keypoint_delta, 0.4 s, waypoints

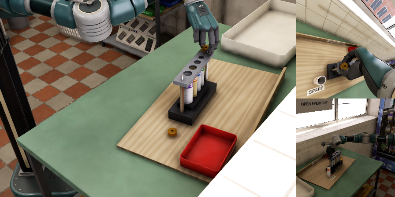R 150 568 980, -1 100 -1, 42 0 -91, 22, tips 16 28 124, 23 65 125, 6 65 125, -10 40 65, -21 39 59. Base. Camera 748, -3 61 79, 100 5 0

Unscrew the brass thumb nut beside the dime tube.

R500501499490499467506500532t500514496i499495499m500494498r500500496l501500496 B500500500
